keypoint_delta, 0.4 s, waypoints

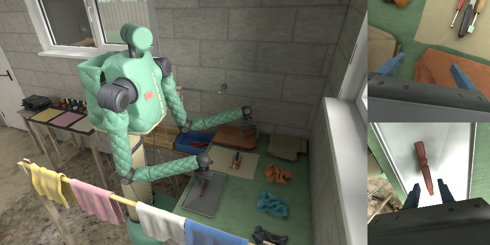R 65 1112 1013, 0 100 0, 92 0 -40, 41. L 458 1061 1435, 11 91 -41, -92 25 30, 110. Base. Camera 1974, -3 53 85, 100 6 0

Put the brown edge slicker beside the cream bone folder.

R499539500501500500501500500 L500500500
